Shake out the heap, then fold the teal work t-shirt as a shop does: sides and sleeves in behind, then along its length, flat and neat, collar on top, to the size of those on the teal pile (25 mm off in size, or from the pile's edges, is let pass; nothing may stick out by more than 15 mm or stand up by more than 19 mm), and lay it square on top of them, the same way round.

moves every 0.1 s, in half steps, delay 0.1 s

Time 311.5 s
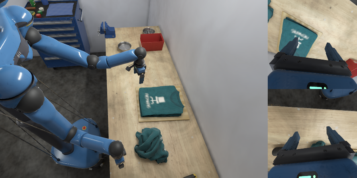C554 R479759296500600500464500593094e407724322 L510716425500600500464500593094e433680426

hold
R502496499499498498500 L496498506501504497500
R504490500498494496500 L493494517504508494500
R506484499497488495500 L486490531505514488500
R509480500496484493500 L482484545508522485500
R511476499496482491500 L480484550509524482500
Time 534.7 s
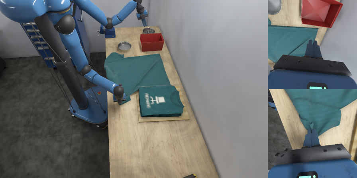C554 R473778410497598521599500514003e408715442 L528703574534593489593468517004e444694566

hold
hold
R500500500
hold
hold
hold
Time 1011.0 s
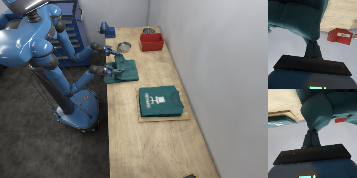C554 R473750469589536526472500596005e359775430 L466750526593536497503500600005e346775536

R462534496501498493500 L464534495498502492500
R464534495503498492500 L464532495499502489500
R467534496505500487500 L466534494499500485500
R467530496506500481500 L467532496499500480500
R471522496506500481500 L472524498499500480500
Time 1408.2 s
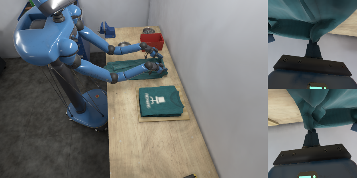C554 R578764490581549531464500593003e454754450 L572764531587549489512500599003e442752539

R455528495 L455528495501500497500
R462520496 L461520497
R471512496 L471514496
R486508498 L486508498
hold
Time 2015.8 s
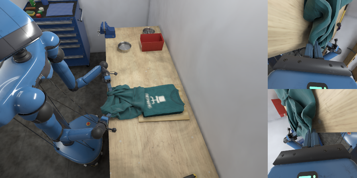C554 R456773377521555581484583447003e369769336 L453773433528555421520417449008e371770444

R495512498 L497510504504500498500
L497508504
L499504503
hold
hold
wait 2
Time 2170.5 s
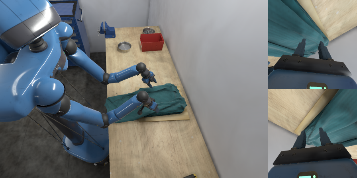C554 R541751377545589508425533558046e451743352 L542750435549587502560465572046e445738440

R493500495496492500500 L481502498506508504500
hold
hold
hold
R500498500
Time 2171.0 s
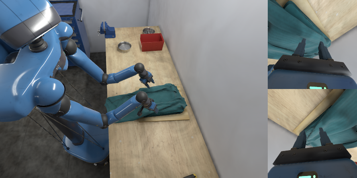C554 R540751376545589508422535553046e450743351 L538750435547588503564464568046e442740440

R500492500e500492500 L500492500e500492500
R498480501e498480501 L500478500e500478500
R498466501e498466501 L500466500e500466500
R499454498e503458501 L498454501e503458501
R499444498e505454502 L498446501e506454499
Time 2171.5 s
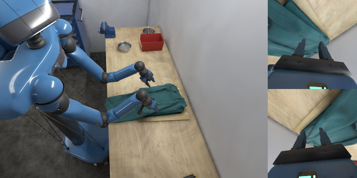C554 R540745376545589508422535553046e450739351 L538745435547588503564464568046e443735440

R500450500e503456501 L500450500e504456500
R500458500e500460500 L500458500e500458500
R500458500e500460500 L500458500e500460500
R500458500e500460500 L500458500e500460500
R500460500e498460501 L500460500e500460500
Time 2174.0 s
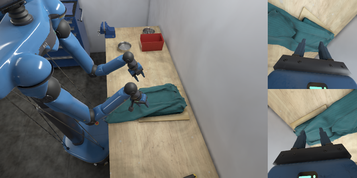C554 R517727372539592508410536525046e434718347 L513726432540592501582464545046e425716440

R430530489492478506500 L424532490508522507500
R429530488492480506500 L424532490506520508500
R428532489493480508500 L424532490504520509500
R429534490493480508500 L424532490504520509500
R429536490495480507500 L424534490504520509500
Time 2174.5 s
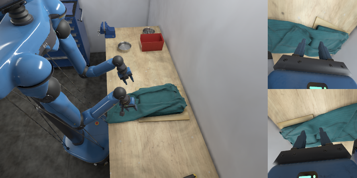C554 R498735369532594508405532504046e417722341 L492735429533594499592468524046e407721442

R437532490496484506500 L436532491504518507500
R452524492495488504500 L451524495503514505500
R471514496497492504500 L471514496502508504500
R490506498499496503500 L490506498
hold
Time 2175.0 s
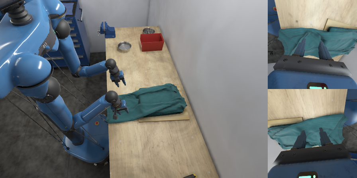C554 R485742367527596508404528491046e404722335 L478742427528596498595472512046e393722444

hold
hold
hold
R499510503499500503500 L501510497502500504500
R501524506498500505500 L505524496501500506503
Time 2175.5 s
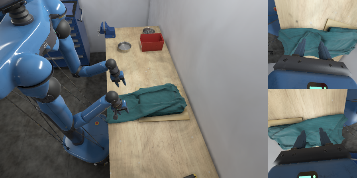C554 R485742367527596508404527491046e404722335 L479742427528596498595473512046e393722444

R507538510497500508500 L508538494501500511500
R510548511497500512503 L510550493502500513500
R510552511495500513500 L512554492502500513500
R507552510495500513500 L510552493500500513500
R504552509497500512500 L507552492501500515500
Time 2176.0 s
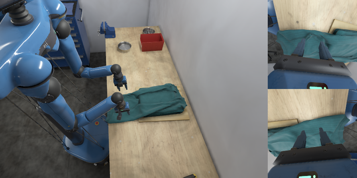C554 R487756370515599504402515490050e408722337 L481756425516599499598484511049e398722443

R506552508497500512500 L505552493503500514500
R506552508495500513500 L506552495502500513500
R508552507495500513500 L509552496500500513500
R504554505497500512500 L507554496500500513500
R503550501498500510500 L504552498501500511500
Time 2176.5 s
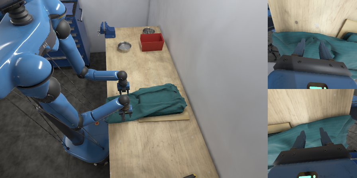C554 R489771372503600500401503490049e415722340 L483771424502600500599498511049e405721441

R500542500 L500540500
R498528501 L497528499
R498514501500500500500 L497514499
R498504501500500500497
hold
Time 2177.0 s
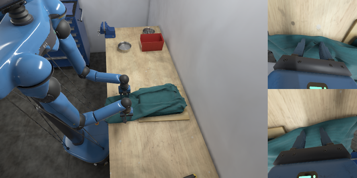C554 R489778373500600500401500490049e416722341 L483778423500600500599500511049e406721441

L500500500
hold
hold
hold
hold
R500500500500500500503 L500502500
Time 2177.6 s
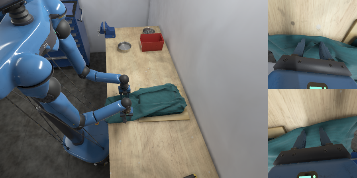C554 R489778373500600500401500490046e415722341 L483778423500600500599500511049e405721441

R500502500
L500502500
L500502500
R499502498 L498502501
R499502498500500500490 L498502501500500500490
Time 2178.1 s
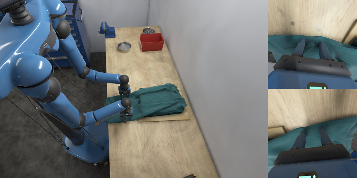C554 R489778373500600500401500490049e415722341 L483779423500600500599500511049e405721441

R500500500 L500502500
L500504500
R500502500
hold
R500502500 L500502500
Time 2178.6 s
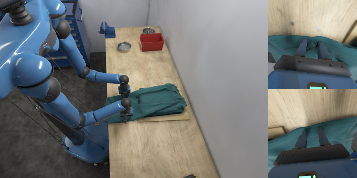C554 R489779372500600500401500490039e415722341 L483779424500600500599500511039e405721441

L500504500
hold
R500502500
L498504501
hold
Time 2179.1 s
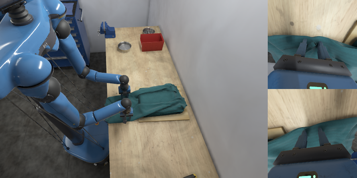C554 R489779372500600500401500490039e415722341 L483779424500600500599500511039e405721441

R500502500
hold
L500504500
R500502500
hold
L497504499
R500502500
hold
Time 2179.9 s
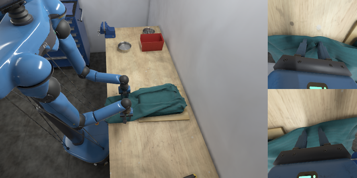C554 R489780372500600500401500490039e415722341 L483780423501600500599499511039e405721441

hold
R500502500 L498506501
hold
L498504501
hold
hold
hold
hold
R500504500
hold
R500502500 L500506500
hold
hold
hold
hold
R500502500 L498504501
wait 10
R500504500
hold
R500502500
hold
hold
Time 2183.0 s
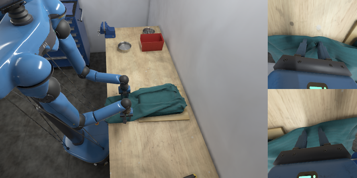C554 R489780372500600500401500490039e415722341 L483780424501600500599499511039e405721441

R500502500500500500490 L497506499501500502490
hold
hold
L498504501
R500504500
hold
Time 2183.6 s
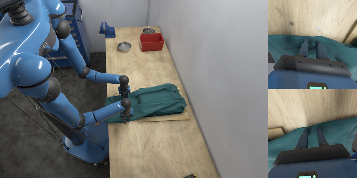C554 R489780372500600500401500490030e415722340 L483780423500600501599499511029e405721441

R500502500500500500490 L498504501498500501490
hold
R500502500500500500497 L498506501
hold
R500504500501500502493 L498504501501500502490
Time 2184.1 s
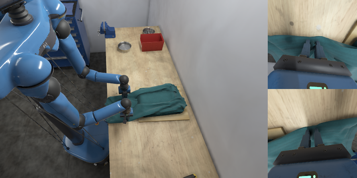C554 R489780372501600500401501490017e415722340 L483780423501600500599499511020e405721441

hold
R500502500500500500497 L498506501
hold
R500502500500500500495 L498506501501502502495
L498506501501502502495
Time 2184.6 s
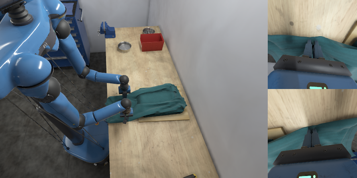C554 R489780373500600500401501490006e415722340 L483780423500600500599500511011e405721441

R500504500 L498504501
hold
hold
L500506500500500500490
R500502500
hold
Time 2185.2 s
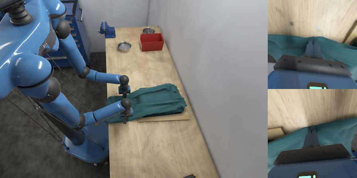C554 R489780373501600500401501490002e415722340 L483780423500600500599500511004e405721441

hold
R500504500
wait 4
R500496500 L498498501
R499488498 L497490499
R499484498 L497486499500500500500
R500480500499500498500 L497484499
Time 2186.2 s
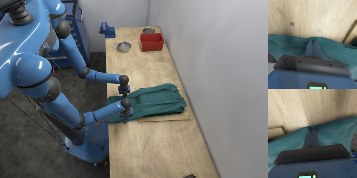C554 R489779372500600500401500490002e415722340 L483779423500600500599500511004e405721441

R497480499 L497482499
R497482499 L497484499
L498490501499500498500
hold
L500500500
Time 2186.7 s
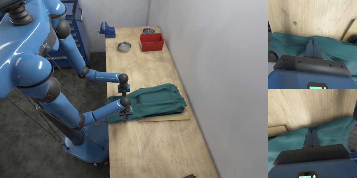C554 R488774372501600500401501490002e415722340 L483775423501600500599499511004e404721441

hold
hold
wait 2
R500506500500498500500 L500506500501500502500
R501514502 L503514501
R503516501 L504516500
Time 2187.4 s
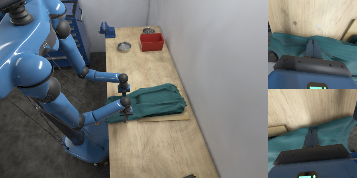C554 R488775372501600500401501489002e415722340 L483775423501600500599499511004e405721441

R503514501501500502518 L503514501501500502516
L500508500
R500502500500500500500
hold
hold
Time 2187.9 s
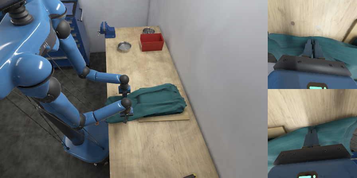C554 R489778372500600500401500489002e415722340 L483778423499600501599500511019e406721441

hold
hold
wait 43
R500500500500500500519 L500500500500500500519
L500498500
R500498500
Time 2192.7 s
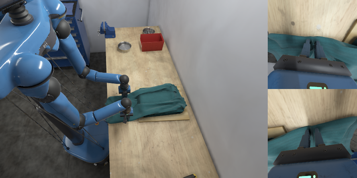C554 R489778372500600500401500489020e415722340 L483778423499600501599500511020e406721441

hold
hold
hold
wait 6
R499486498500506500500 L500486500499494498500
R499472498502514499503 L500472500498488496503
